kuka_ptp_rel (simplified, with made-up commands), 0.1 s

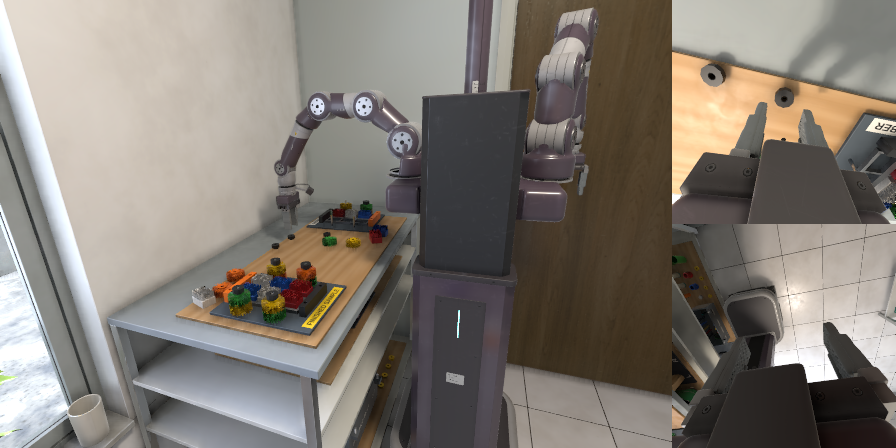R joints 20 6 28 125 0 20 -20, 306 -277 191, 0 0 -100, 0 -100 0, 94. L joints 85 48 26 71 0 34 7, 96 647 71, 0 -1 -100, 100 4 0, 42. Torso joints 784. Base. Camera -1042 -30 494, 87 37 -31, 38 -92 -5

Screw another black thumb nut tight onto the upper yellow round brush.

L: PTP_REL {A1 0.11, A2 0.31, A3 -0.16, A4 -0.33, A5 0.25, A6 0.29, A7 11.76}
